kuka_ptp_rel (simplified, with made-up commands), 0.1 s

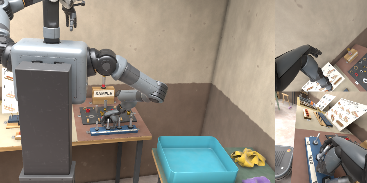R joints 3 63 -38 103 94 -46 -49, 389 -257 15, -21 12 -97, 47 88 1, 9, tips 18 27 108, 25 62 110, 6 45 65, -13 42 58. L joints 108 43 -68 72 -101 87 -128, 610 -21 574, 0 0 -100, -100 0 0, 96, tips 17 13 122, 29 -106 123, 6 -107 125, -18 -107 121. Torso joints 845. Camera -1084 -203 875, 92 -13 -38, -11 -99 9

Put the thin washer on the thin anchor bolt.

R: PTP_REL {A1 0.07, A2 -0.13, A3 -0.04, A4 -0.17, A5 -0.02, A6 -0.03, A7 -0.07}
R: GRIP(0.0)
R: SET_index({index_x 0.5, index_y 1.4, index_z 0.4})
